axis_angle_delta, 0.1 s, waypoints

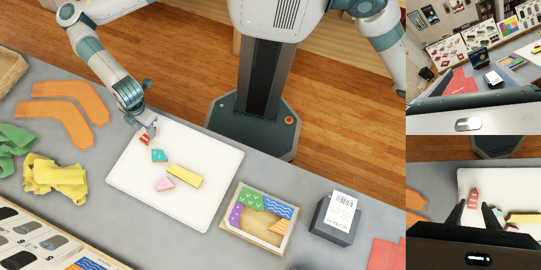R 469 -346 62, 0 0 -100, 35 94 0, 51. L 453 483 342, 88 -35 -33, -42 -89 -19, 128. Base. Camera 905 39 1115, -40 -16 -90, -27 96 -4

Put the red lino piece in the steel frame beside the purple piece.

right position: -0.1 0.0 -1.3; rotation: 0.88 -0.46 0.09 0.8
left position: 0.0 0.0 0.0; rotation: -0.21 -0.97 -0.15 0.1
base: 0.0 0.0 0.0
